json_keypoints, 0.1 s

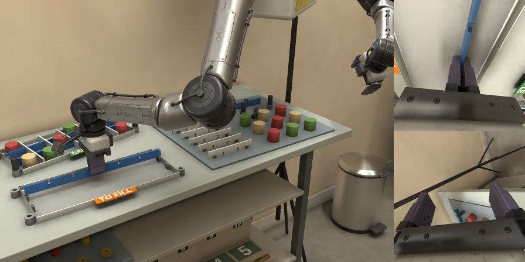R -250 -230 159, 37 -62 -69, -49 50 -71, 94. L 323 495 42, 0 0 -100, 85 -52 0, 3. Base. Camera -386 1356 644, 39 -82 -42, -90 -43 0
{"right": {"points": [-294.2, -156.0, 242.4, -222.0, -259.2, 199.9, -277.9, -201.8, 118.8]}, "left": {"points": [323.6, 495.1, 162.1, 333.3, 489.4, 42.0, 313.5, 501.5, 42.1]}, "base": [0.0, 0.0, 0.000]}

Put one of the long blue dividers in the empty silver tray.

{"right": {"points": [-294.2, -156.1, 242.5, -222.0, -259.3, 199.9, -277.8, -201.9, 118.8]}, "left": {"points": [324.1, 494.2, 157.1, 332.5, 489.3, 37.0, 315.2, 499.8, 37.1]}}
